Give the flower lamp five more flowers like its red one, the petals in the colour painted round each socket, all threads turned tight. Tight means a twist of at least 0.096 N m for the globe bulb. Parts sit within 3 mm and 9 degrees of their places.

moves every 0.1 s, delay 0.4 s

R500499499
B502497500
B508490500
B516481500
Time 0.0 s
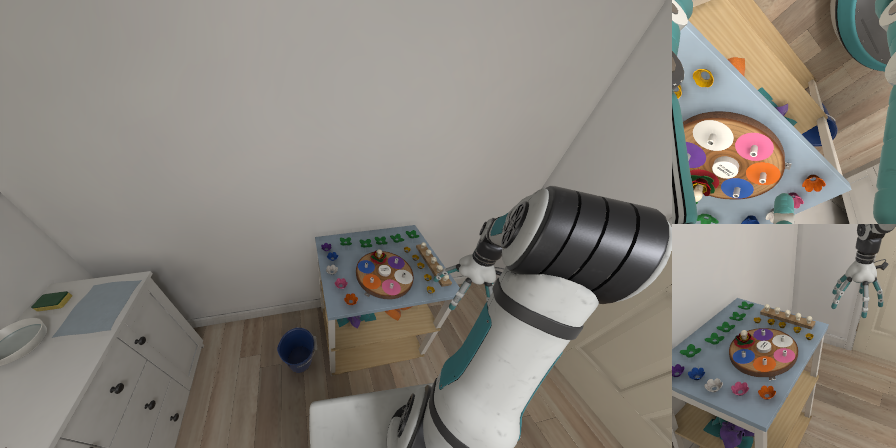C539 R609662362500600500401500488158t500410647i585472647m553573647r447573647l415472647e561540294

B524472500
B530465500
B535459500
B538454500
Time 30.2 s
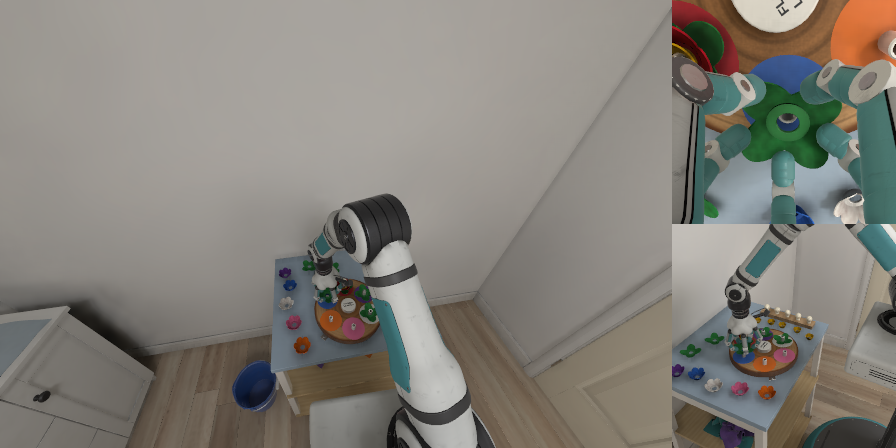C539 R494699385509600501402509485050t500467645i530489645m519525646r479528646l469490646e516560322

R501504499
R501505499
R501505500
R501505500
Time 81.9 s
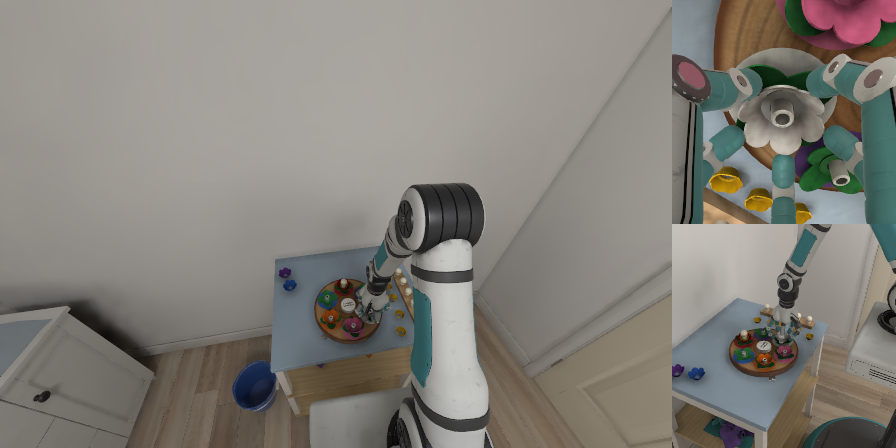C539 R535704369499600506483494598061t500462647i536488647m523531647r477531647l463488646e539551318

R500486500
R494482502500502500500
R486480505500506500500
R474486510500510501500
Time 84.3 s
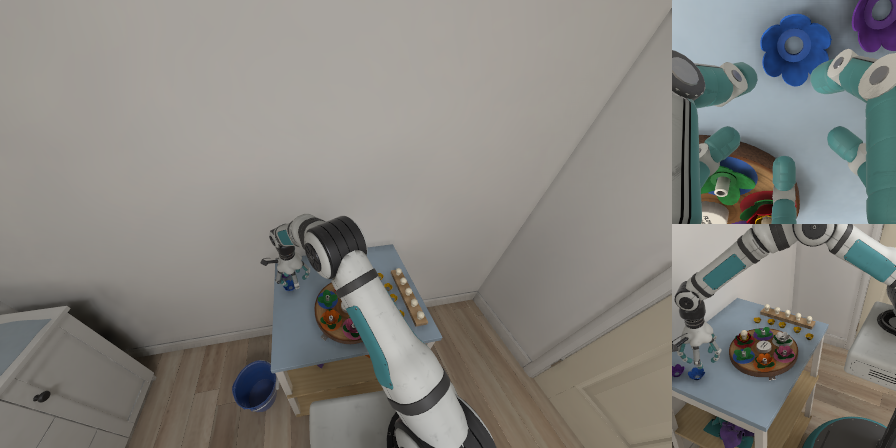C539 R453697403506600503580494560066t500459647i539488647m524533647r476533647l461487647e498581330

hold
R501506499500499500500t500499500i501499500m501501500r499501500l499500500
R501513499500498500500i502499500
R501516499t500499500r499501500
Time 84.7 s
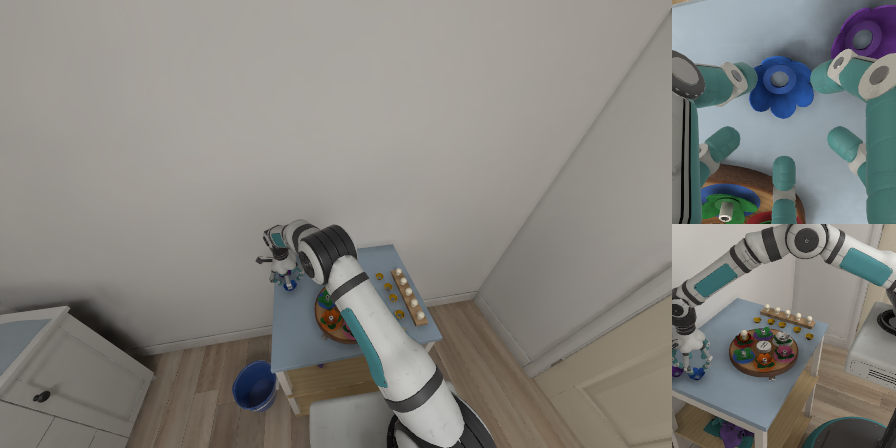C539 R450699404505600504582494557066t500459647i539488647m524533647r476533647l461487647e497583330

R501516499500499501500l499500500
R501515499
R501512499
R501507499
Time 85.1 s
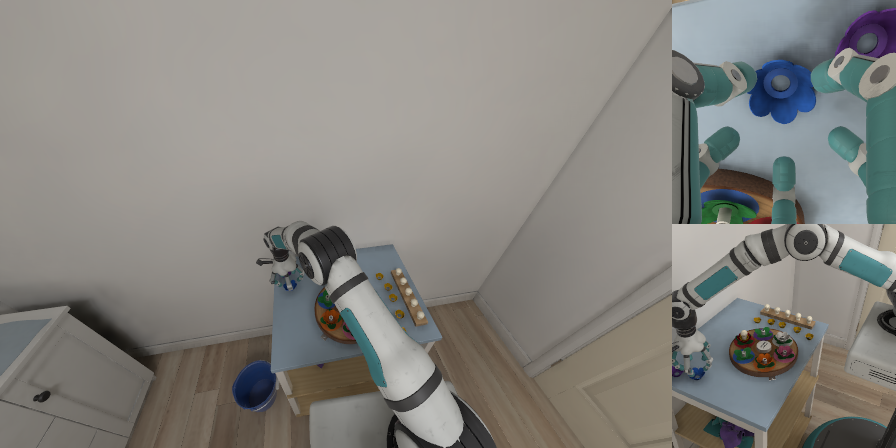C539 R450703404505600503581494558068t500458647i540487647m525534647r475534647l460487647e496586331

R501505499
hold
hold
hold
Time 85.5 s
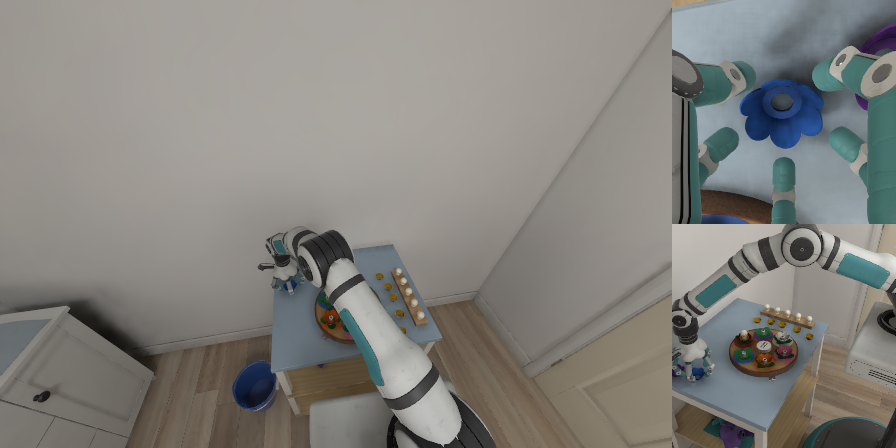C539 R450710404505600503581494559068t500458647i541487647m525534647r475534647l460487647e495590332

hold
Rt500502500i498501500m498498500r501498500l502500500
Rt500506500i494502500m497496500r503496500l505502500
Rm497496500r503496500l508503500
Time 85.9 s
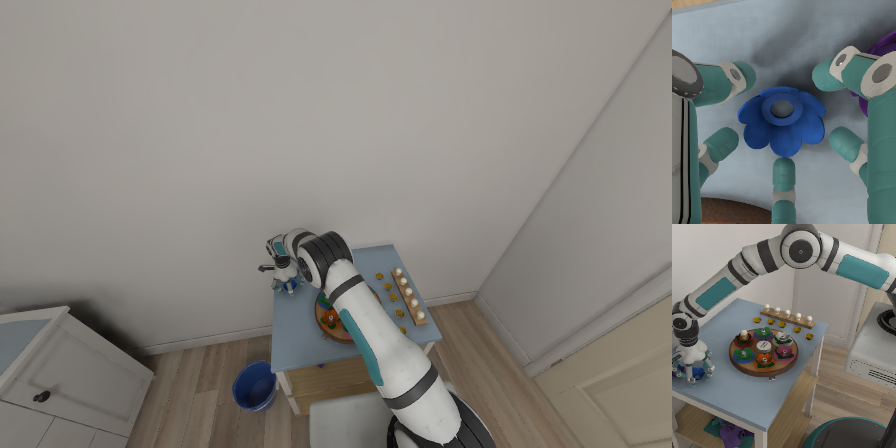C539 R450711404504600503581494559068t500458647i541487647m525534647r475534647l460487647e495590333

Rt500505500i494502500m497496500r503496500l505502500
Rt500505500i494502500m497496500r503496500l505501500
Ri498501500m499500500r503496500l500500499
Rt500502499i495502498m497496498r502497498l505501498
Rt500502499i494502498m496495498r503496498l506502498
R501498499
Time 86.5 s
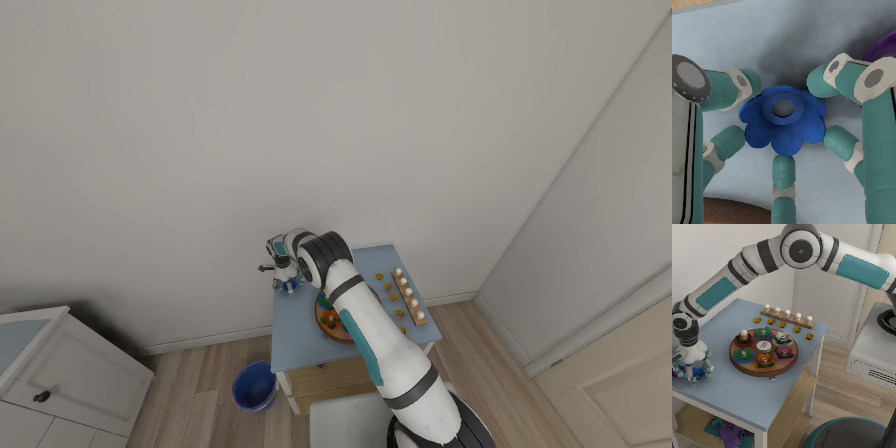C539 R450711404504600503581494559057t500465647i535489647m522530647r478530647l465489647e495590333

R501494499t500503499i495502498l505502499
R502487498m497496499
R508478496
R515470493500499500500
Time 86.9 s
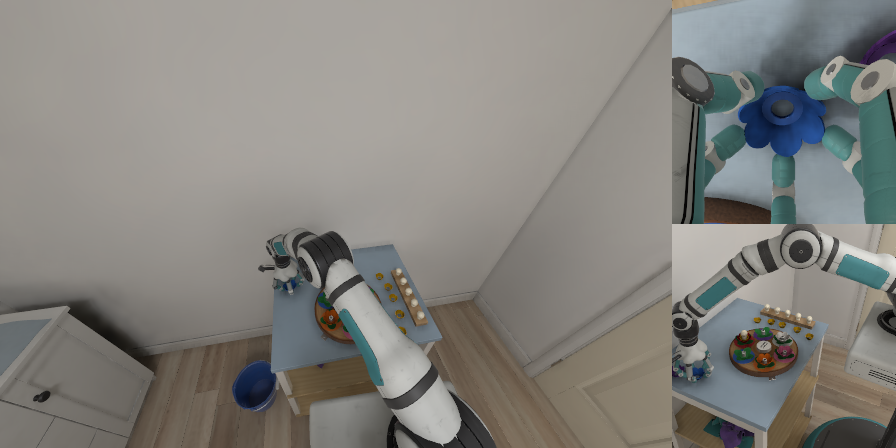C539 R450711404504600503581494559055t500466647i534489647m521529647r478529646l466489646e495590333

R526471489
R535478485500498500500
R543487481500497500500
R547494479
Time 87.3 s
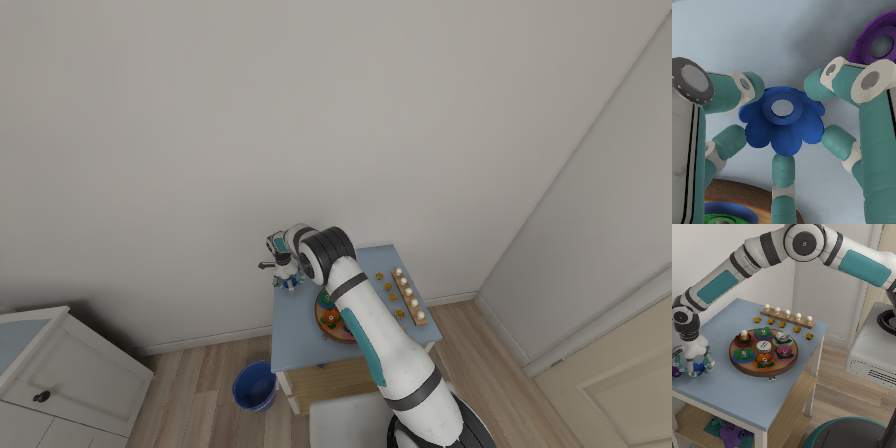C539 R453702402504600504580494559055t500466647i533489647m521529647r478529646l466489646e498582330

R549498478500498499500
R548499479500497499500
R542499481499498500500
R534500484499498500500
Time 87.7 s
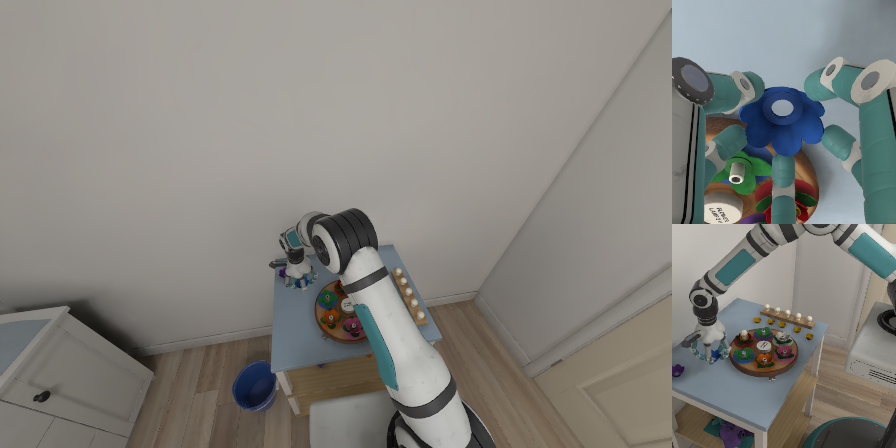C539 R470696395504600504579494561055t500466647i533489647m521529647r478529646l467489646e507567325

R524502489
R515503494
R507502497
Ri497501499
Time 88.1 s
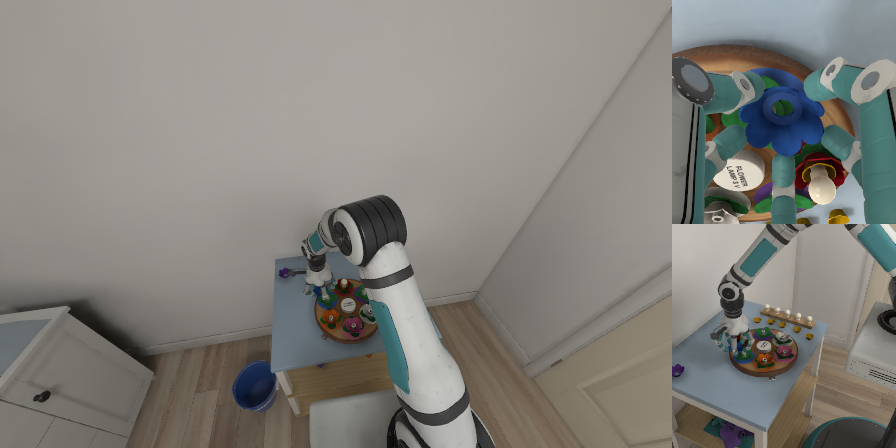C539 R488696386504600504576495564055t500466647i533489646m521529647r478529646l467489646e516559321

hold
hold
R500500500
R500502500
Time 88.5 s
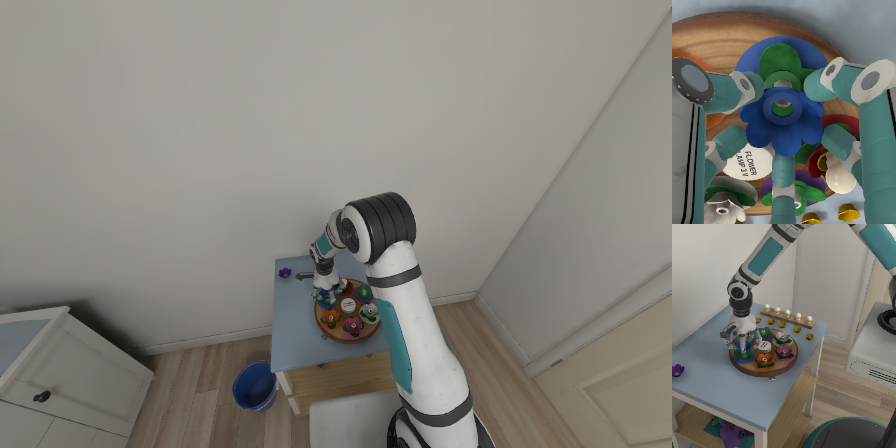C539 R492698385504600504576494565055t500466647i533489646m521529647r478529646l467489646e517558321

R501503500
R501503500
R501504499
R501505499
R501505499
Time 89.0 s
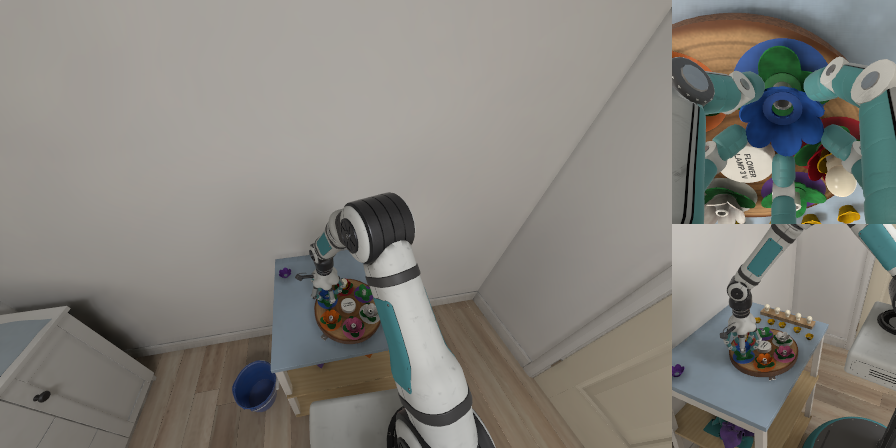C539 R492699385504600504576494565055t500466647i533489646m521529647r479529646l467489646e517559322

R501506499
R501506499
R501506500
hold
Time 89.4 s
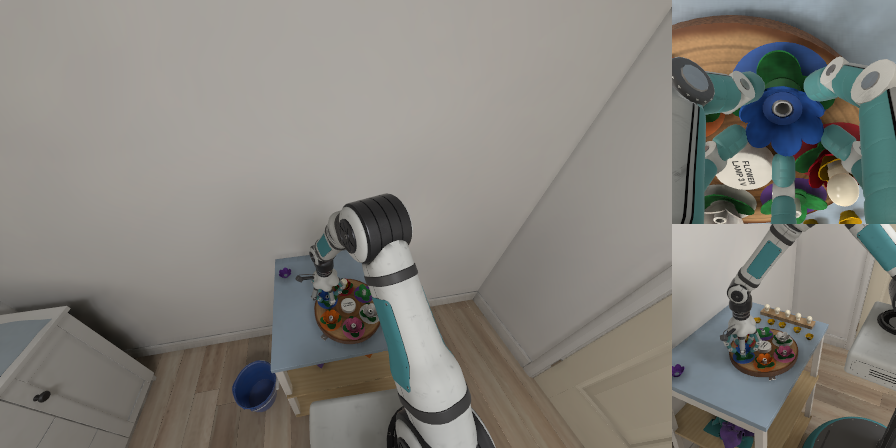C539 R492701385504600504576494565055t500466647i533489646m521529647r479529646l467489646e516560323

hold
hold
hold
Rt500502499i498500499m498497499r503498499l503502499
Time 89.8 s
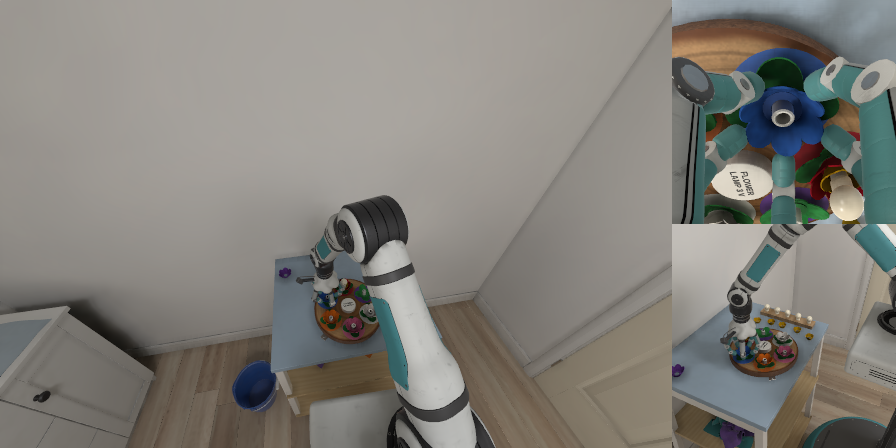C539 R492704385504600504576494565055t500466647i533489646m521529647r479529646l467489646e516562324

Rt500501500i499500500m499499500r501499500l501501500
Rt500499500i501500500m500501500r499500500l499500500
Rm500501500r499500500
Rt500499500i501500500m501501500r499501500l499499500
Rt500499500i501500500m501501500l499499500
Rt500497500i503499500m502502500r498503500l497499500
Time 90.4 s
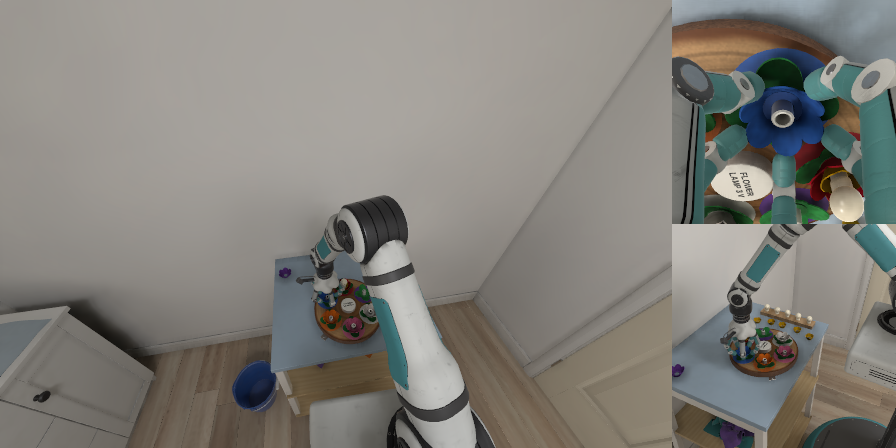C539 R492704385504600504576494565055t500466647i534489647m521529647r479530647l466489647e516562324

Rt500495500i504499500m502503500r498504500l496499500
Rr499502500
hold
R500498499t500499500
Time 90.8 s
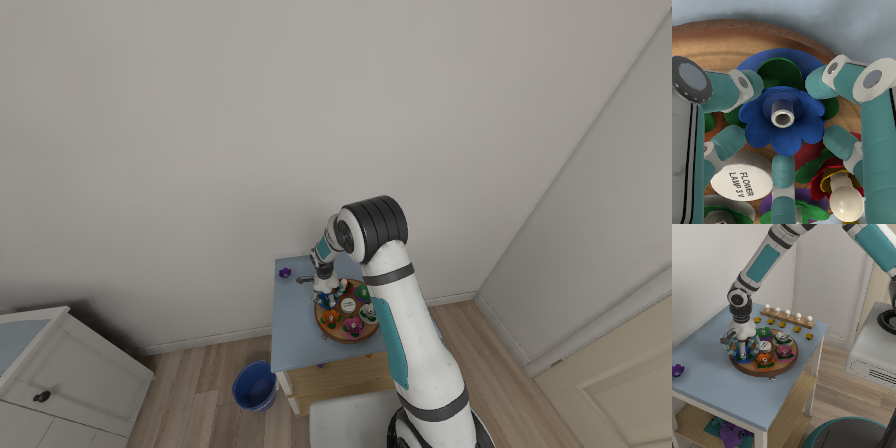C539 R492704385504600504576494565059t500464647i535489647m522531647r477531647l465488647e516562324

R500492499
R500486500
R495484504500498500500
R487485509500496500500
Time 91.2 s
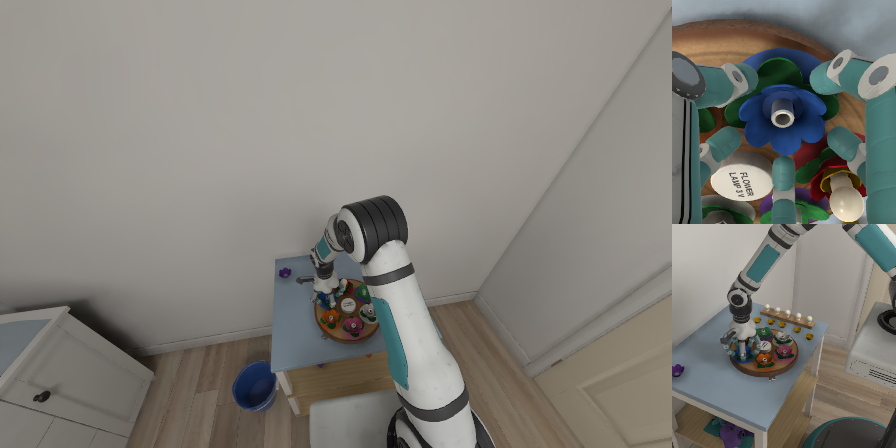C539 R492704385504600504576494565066t500459647i539488647m524533647r476533647l461488647e516562324

R475491517500494500500
R466497524500492500500
R461499528500490500500
R460499528500489500500
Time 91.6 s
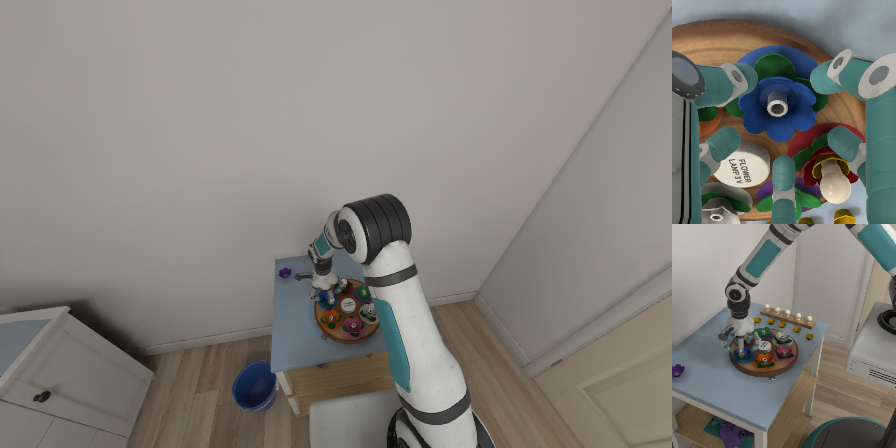C539 R489697387504600504574494567066t500459647i539487647m524533647r476533647l461488647e516560322

R460499528501489501500
R460499528501490501500
R460498528501490500500
R460499528501490500500
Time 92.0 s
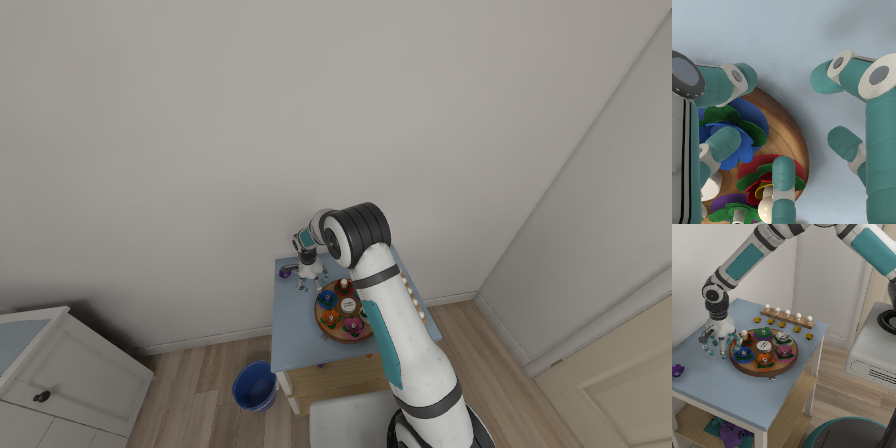C539 R472697399504600504564494577066t500459647i539487647m524533647r476533647l461488647e508570327

R463499526500490501500
R467499523500491501500
R475501518501494501500
R483506513501496501500
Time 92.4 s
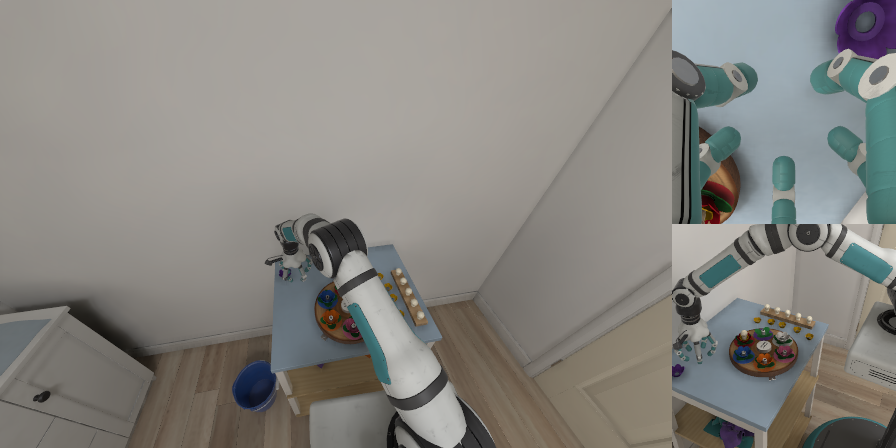C539 R454697412504600505551494586066t500459647i539487647m524533647r476533647l461488647e500585333

R491505507501497501500
hold
hold
hold
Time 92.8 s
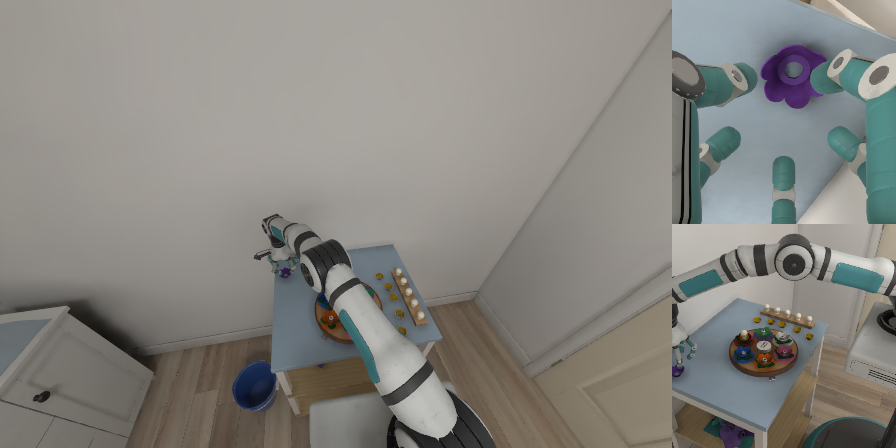C539 R442699421503600505542494591066t500459647i539487647m524533647r476533647l461488647e495604337

R501506499
R500513499t500498500i502499500m501501500r499501500l498499500
R500517498
R501516498
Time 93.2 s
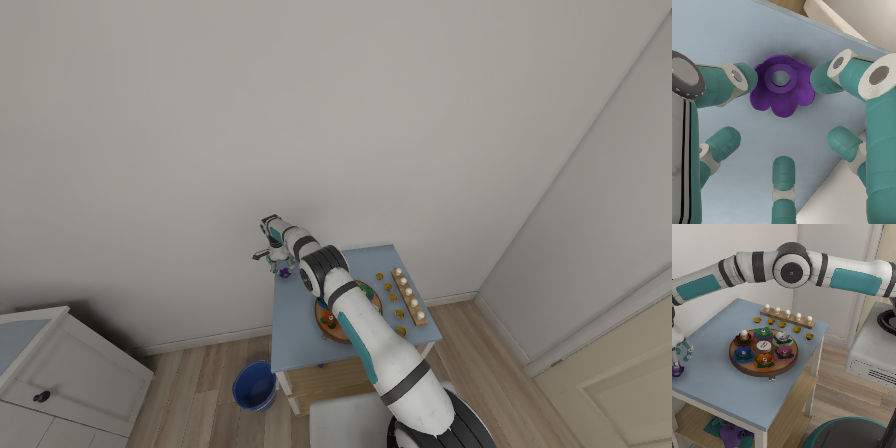C539 R441699422502600506540494591066t500459647i539487647m524533647r476533647l461488647e494605337

R501514499
R501511499
R501508499
R501505499
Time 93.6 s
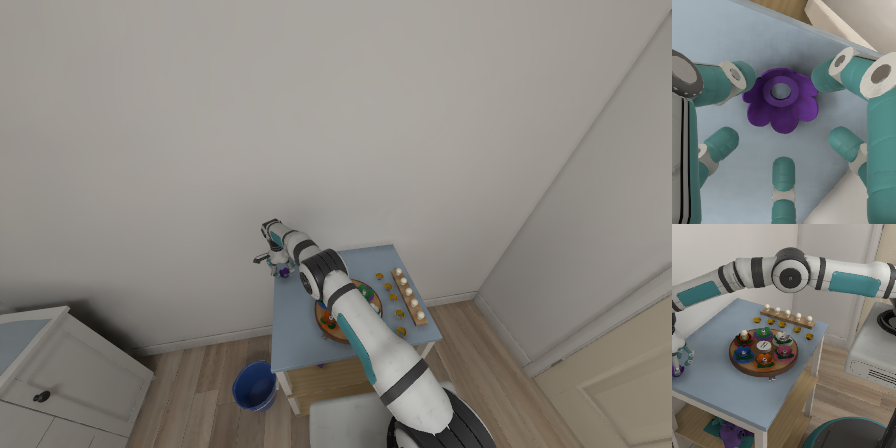C539 R441707421502600505540494591069t500457647i540487647m525534647r475534647l460487647e494610338

hold
hold
hold
hold
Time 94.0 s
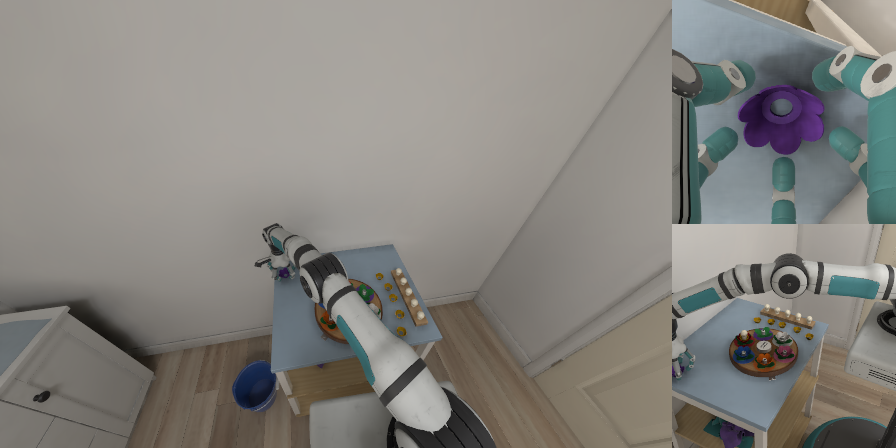C539 R441711421502600506540494591069t500457647i541487647m525534647r475534647l459487647e494613338

Rt500502500i498501500m498498500r502498500l502501500
Rt500506500i495502500m496495500r504495500l505502500
Ri495502500l509503500
Rt500505500i495502500m496495500r503495500l505502500
Rt500505500i495502500m497495500r503495500l505502500
Rt500501499i498500499m498498499r501499499l502501499
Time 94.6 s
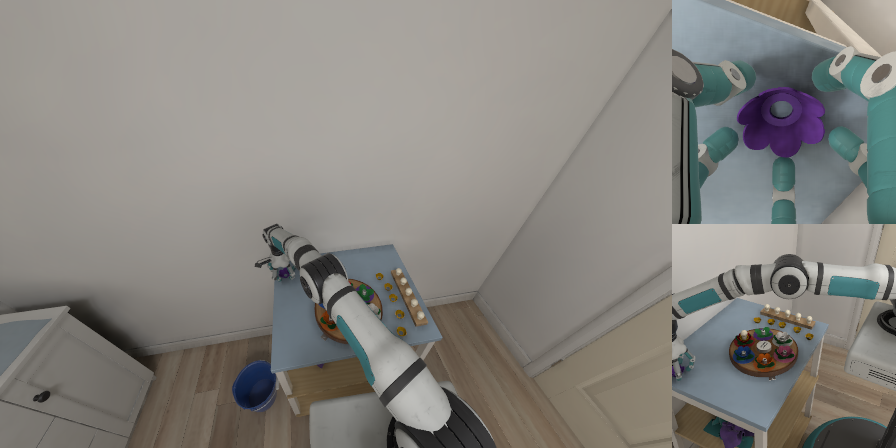C539 R441711421502600506540494591064t500460647i539487647m523532647r476532647l461487647e494613338

Rt500503499i495502498m496495498r504496498l506502498
Rm496495497
R502498499r503496498
R502494499m497496498
R502488498
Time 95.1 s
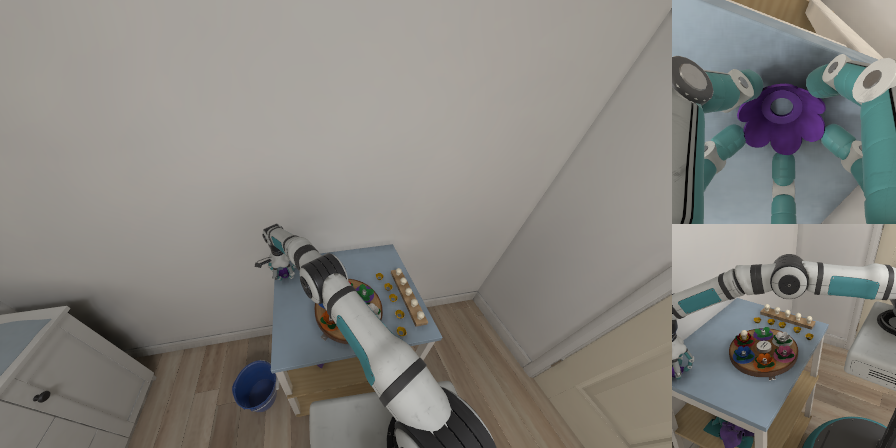C539 R441711421502600506540494591055t500464646i535488647m521529647r479529647l466489647e494613338

R506479497500501500500
R513471495500502499500
R522465492500503500500
R530464490500504500500
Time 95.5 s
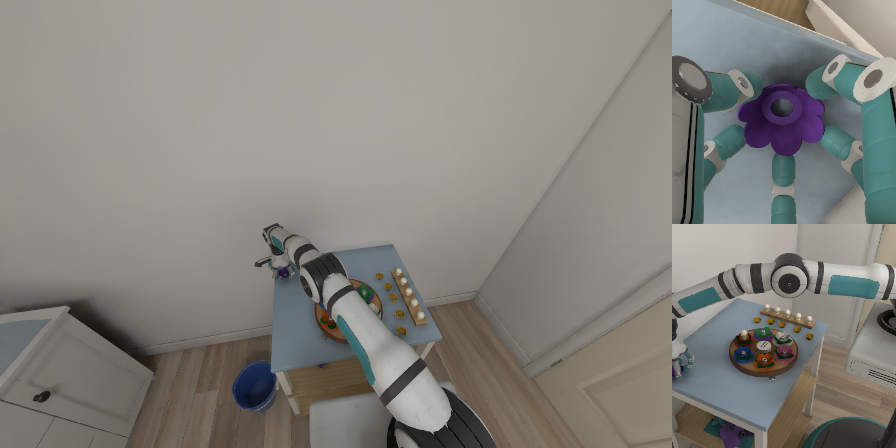C539 R441709421502600506540494591054t500465647i535489646m521528647r479528646l466489647e494611338

R537468488500505500500
R542475486500506500500
R545484484500507500500
R547491484499507500500
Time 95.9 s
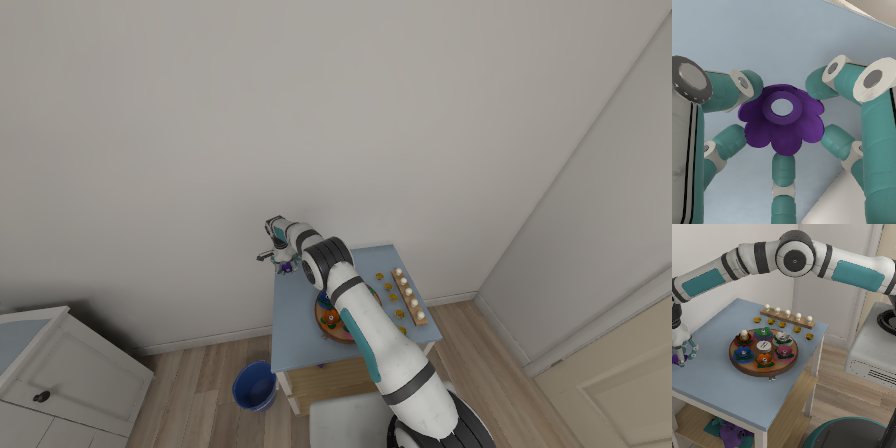C539 R450695418503600506544493589054t500465647i534489646m521528646r479528646l467489647e498591335

R548496484499507500500
R548498484500507499500
R548499484500507499500
R547499485499507500500
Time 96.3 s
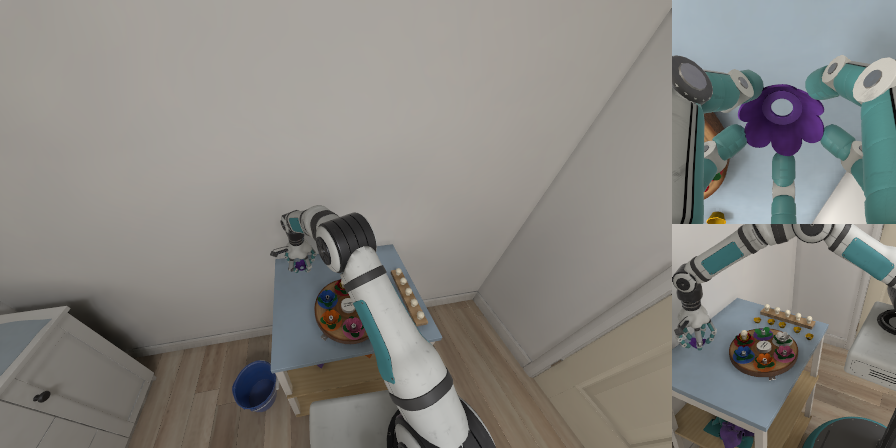C539 R469688412503600506553494584054t500465647i534489646m521528646r479528646l467489647e508573330

R548499485499507500500
R548499484500507500500
R547498484500507500500
R547499484500507499500
